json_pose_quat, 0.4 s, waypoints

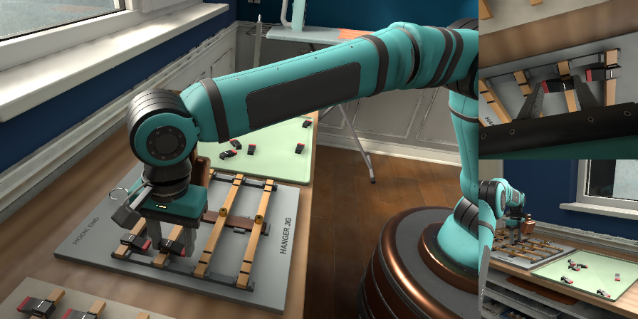R 875 408 48, 0 0 -100, 99 -12 0, 49. Base. Camera 738 764 467, 7 -83 -55, -99 -12 4
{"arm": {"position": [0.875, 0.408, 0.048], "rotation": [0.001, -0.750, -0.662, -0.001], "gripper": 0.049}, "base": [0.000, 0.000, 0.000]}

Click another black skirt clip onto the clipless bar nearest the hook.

{"arm": {"position": [0.877, 0.407, 0.046], "gripper": 0.039}}
